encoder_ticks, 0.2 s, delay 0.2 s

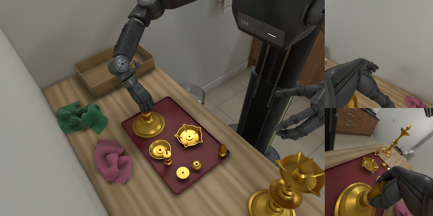R joints 73 39 -99 68 125 -62 -85, 524 -173 973, -6 -1 -100, -17 99 0, 30, tips 12 12 104, 18 54 105, 3 57 106, -11 51 103, -23 51 92. L joints -20 73 43 140 65 -63 101, 446 294 1299, 48 -66 -58, -79 -61 4, 81, tips 13 10 103, 18 -89 104, 3 -89 105, -11 -90 102, -24 -88 86. Torso joints 881. Base. Camera 815 431 1696, -34 -57 -75, -80 59 -8
2883,2491,925,2826,3475,1347,1079,30,12,12,104,18,54,105,3,57,106,-11,51,103,-23,51,92,1818,2873,2536,3644,2785,1326,3192,81,13,10,103,18,-89,104,3,-89,105,-11,-90,102,-24,-88,86,881,0,0,2048

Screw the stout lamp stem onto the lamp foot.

2869,2483,929,2811,3472,1352,1068,15,10,33,100,17,46,103,3,48,102,-10,46,101,-23,52,92,1818,2871,2537,3645,2785,1325,3191,81,13,10,103,18,-89,104,3,-89,105,-11,-90,102,-24,-88,86,881,0,0,2048
